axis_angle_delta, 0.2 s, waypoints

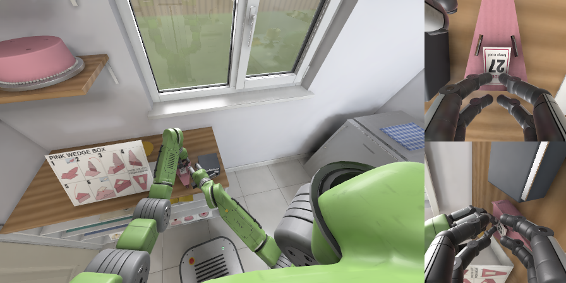R 481 -43 982, 81 20 -55, -53 -13 -84, 14, tips 18 -15 147, 18 15 147, -18 15 147, -18 -15 146. L 571 15 938, 6 1 -100, -3 100 0, 8, tips 18 12 147, 18 -12 147, -18 -10 147, -18 10 147. Base. Camera 105 -25 1661, 61 -20 -77, -31 -95 0

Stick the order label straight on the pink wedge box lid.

right position: 0.0 0.0 0.0; rotation: -0.41 0.59 -0.70 0.1; gripper: 1.4; thumb: 0.0 0.0 0.0; index: 0.0 0.0 0.0; middle: 0.0 0.0 0.0; ring: 0.0 0.0 0.0
left position: -0.5 0.0 -0.5; rotation: 0.27 0.96 -0.04 0.5; gripper: 1.4; thumb: 0.1 0.1 0.1; index: 0.0 -0.5 0.2; middle: 0.0 0.0 0.0; ring: 0.0 0.1 0.0
base: 0.0 0.0 0.0
